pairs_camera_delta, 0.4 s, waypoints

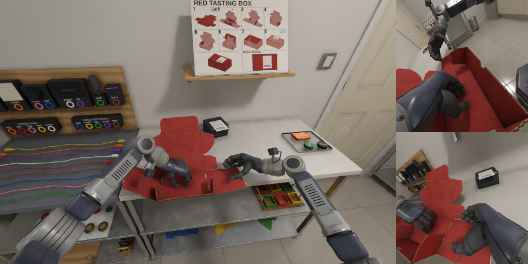R 131 161 662, -83 53 14, -21 -55 81, 60, tips 16 10 124, 21 85 125, 4 84 125, -12 85 122, -28 87 109. L -73 219 655, 2 85 52, -99 9 -11, 15, tips 16 -33 123, 21 -63 125, 4 -63 124, -12 -66 122, -28 -68 109. Base. Head -7 36. Camera 1396, 0 -81 -58

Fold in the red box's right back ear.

R: position x=+0 y=+0 z=+1 rotation rx=+0.0 ry=+0.0 rz=+0.0 grip=-22 thumb thumb_x=+46 thumb_y=+88 thumb_z=-46 index index_x=+5 index_y=+55 index_z=-25 middle middle_x=+1 middle_y=+65 middle_z=-19 ring ring_x=-5 ring_y=+52 ring_z=-17 little little_x=-11 little_y=+30 little_z=-17 | L: position x=-3 y=+8 z=+4 rotation rx=-0.7 ry=-0.5 rz=+0.5 grip=+5 thumb thumb_x=-1 thumb_y=+3 thumb_z=+1 index index_x=+0 index_y=-1 index_z=+0 middle middle_x=+0 middle_y=-2 middle_z=+2 ring ring_x=+0 ring_y=+0 ring_z=+0 little little_x=+0 little_y=+0 little_z=+0
